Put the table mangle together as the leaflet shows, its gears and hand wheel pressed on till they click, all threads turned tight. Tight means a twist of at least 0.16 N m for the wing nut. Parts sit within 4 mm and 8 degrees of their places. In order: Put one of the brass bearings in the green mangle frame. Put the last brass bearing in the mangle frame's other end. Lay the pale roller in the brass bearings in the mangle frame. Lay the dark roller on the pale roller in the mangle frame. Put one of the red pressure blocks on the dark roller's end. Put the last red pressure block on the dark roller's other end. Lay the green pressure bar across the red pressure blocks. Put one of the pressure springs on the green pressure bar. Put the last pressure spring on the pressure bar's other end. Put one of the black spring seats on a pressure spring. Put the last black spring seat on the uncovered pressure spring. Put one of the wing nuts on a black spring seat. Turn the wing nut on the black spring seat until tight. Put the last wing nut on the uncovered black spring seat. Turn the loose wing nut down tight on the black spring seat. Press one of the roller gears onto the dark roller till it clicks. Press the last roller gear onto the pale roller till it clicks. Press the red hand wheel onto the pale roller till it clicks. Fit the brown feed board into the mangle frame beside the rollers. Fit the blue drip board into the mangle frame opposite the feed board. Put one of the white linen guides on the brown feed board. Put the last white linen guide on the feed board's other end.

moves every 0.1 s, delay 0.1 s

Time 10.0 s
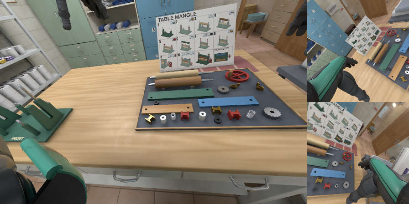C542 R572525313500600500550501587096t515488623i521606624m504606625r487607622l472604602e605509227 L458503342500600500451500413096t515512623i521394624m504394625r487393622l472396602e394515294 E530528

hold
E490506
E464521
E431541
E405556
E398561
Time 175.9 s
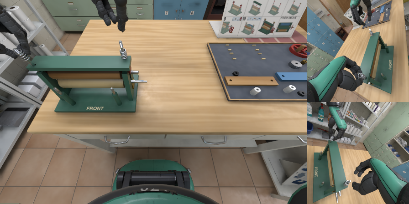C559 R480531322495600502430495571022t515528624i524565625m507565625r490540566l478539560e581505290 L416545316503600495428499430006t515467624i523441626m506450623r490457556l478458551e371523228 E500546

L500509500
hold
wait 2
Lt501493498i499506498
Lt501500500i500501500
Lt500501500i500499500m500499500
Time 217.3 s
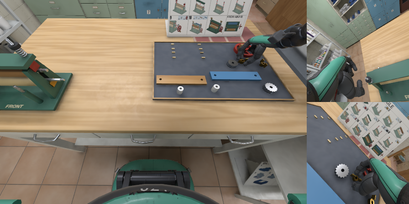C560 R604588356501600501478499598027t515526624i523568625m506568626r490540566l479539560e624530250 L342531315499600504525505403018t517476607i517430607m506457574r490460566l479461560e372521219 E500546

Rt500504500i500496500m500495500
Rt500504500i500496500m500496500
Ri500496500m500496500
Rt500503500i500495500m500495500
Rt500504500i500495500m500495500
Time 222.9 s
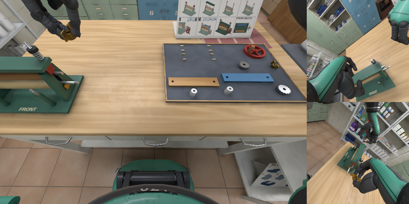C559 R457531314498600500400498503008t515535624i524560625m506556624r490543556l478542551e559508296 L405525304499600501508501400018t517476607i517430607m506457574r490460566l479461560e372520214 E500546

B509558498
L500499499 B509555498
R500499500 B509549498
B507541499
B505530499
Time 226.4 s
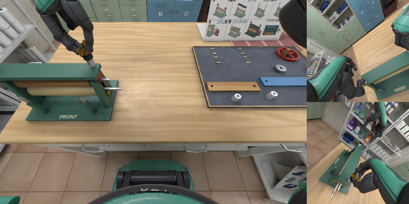C559 R459541314499600499400499507008t515535624i524560625m506556625r490543556l478542551e563513297 L405525304499600501508501400018t517476607i517430607m506457574r490460566l479461560e373520214 E500546

R501502497500552500500
R500502497500550500500
R500502498500533500500
hold
Rt505514495i498489496m500494497
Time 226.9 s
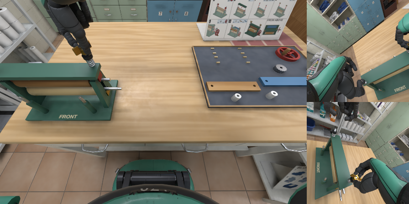C559 R459541314498600500430499571008t514535623i524559625m506557625r490543556l478542551e563498292 L405525304499600501508501400018t517476607i517430607m506457574r490460566l479461560e373520214 E500546

hold
Rt504511497i498491497m500496498
Rt501504499i499497499m500499500
Rt499500500i500501500m500501500
Rt499499500i500501500m500502500
Rt500498500i500502500m500502500
R499501499t500498500i500502500m500503501
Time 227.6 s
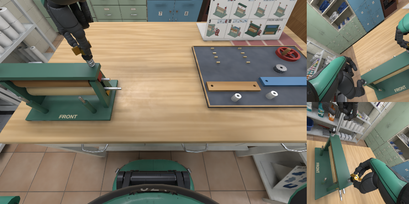C559 R459541314498600500430499571010t514534624i524561625m506558625r490543556l478542551e563498292 L405525304499600501508501400018t517476607i517430607m506457574r490460566l479461560e373520214 E500546

Rt500494500i500506500m500508501r500499501l500499501
Rt501489500i500511500m500516500r500499502l501497503
Rt501485500i499514500m500519499r500498506l500499504
Rm500512499r500499504l500499503
Rm500504500l500500506
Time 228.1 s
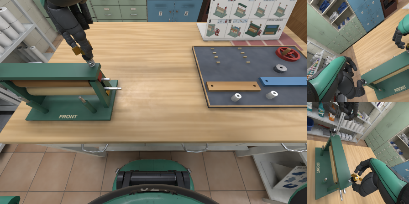C559 R459542313499600500430499571035t514523624i524572625m506573625r490542558l478539553e562498292 L405525304499600501508501400018t517476607i517430607m506457574r490460566l479461560e373520214 E500546

Rr500498503
R500499501r500498503
R496495504r500499503
R491491507t501500501r500500502l501500501
R485493503500497500500e486496499
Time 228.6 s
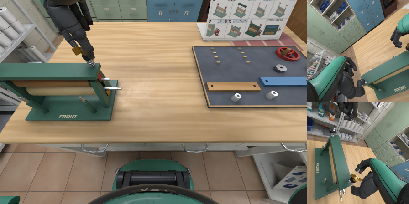C559 R458541314499600500430499571046t514516624i523578625m506578625r490539564l478539559e562498292 L405525304499600501508501400018t517476607i517430607m506457574r490460566l479461560e373520214 E500546

R482497497500494500500r500501501
R481500498500493500500r500501501
R482500504500493500500
R486500512500493500500
R491500517501493501500
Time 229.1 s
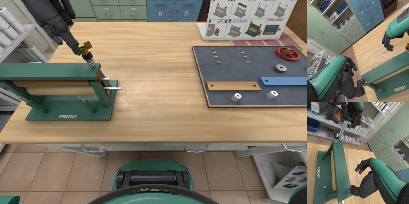C559 R450539315499600499424500565050t514513625i523578625m506578625r490540566l479539560e554498293 L405525304499600501508501400018t517476607i517430607m506457574r490460566l479461560e373520214 E500546

R499500518501492501500t500506499
R507500517500492500500t498507499
R515500512500493500500t497506499
R519500506500493500500t496503499
R519500496500492500500t495500500
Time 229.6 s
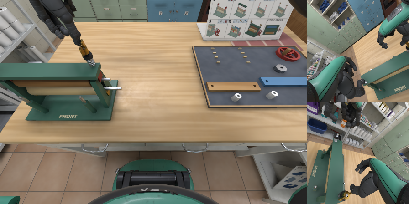C559 R450539323499600500416500554043t518519624i523578625m506578625r490540566l479539560e554503295 L405525304499600501508501400018t517476607i517430607m506457574r490460566l479461560e373520214 E500546

R517500489500492500500t496497500e519502500
R511500483500492500500t497495501e515500499
R505500479500493500500t499494501e509499499
R496500479500493500500t500493501
R489501481500492500500
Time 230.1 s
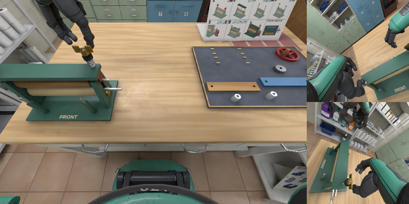C559 R457540317499600500409499541043t512520624i523578625m506578625r490540566l479539560e562505295 L405525304499600501508501400018t517476607i517430607m506457574r490460566l479461560e373520214 E500546

R483500487500492500500t503495500
R481500494500493500500t505498500
R481500502500493500500t506501500
R483499508500493500500t506504500
R489499514500493500500t504508500
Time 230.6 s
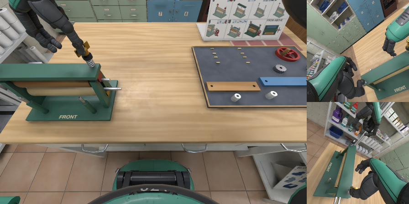C559 R449540313499600500404500528054t513508624i523578625m506578625r490540566l479539560e555506296 L405525304499600501508501400018t517476607i517430607m506457574r490460566l479461560e372520214 E500546

R496500519500492500500t501510500
R506500519500492501500t498510500
R513500516501493501500t495508500
R519500509501493500500t494504500
R521500501500493500500t493500500e517502501
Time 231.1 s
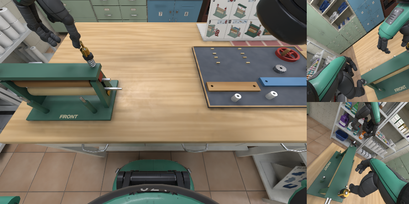C559 R448540319499600500401499515042t520520624i523578625m506578625r490540566l479539560e552511297 L405525304499600501508501400018t517476607i517430607m506457574r490460566l479461560e373520214 E500546

R519501492500492500500t495497500e516502501
R515501486500492500500t496494500
R508500481500493500500t498492501
R500500479500493500500t500492501
R492500481500492499500t503493501
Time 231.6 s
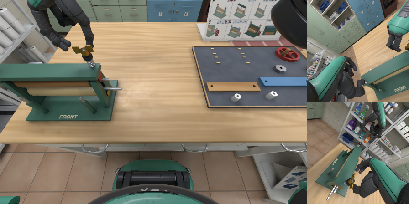C559 R456540315499600500400499501042t511521624i523578625m506578625r490540566l479539560e559513297 L405525304499600501508501400018t517476607i517430607m506457574r490460566l479461560e373520214 E500546

R486500484500492499500
R482500491500493500500t506499500
R480500498499493500500t507502500
R483500507499493500500t506506500e477501499
R487500513500493500500t503509500e483496497
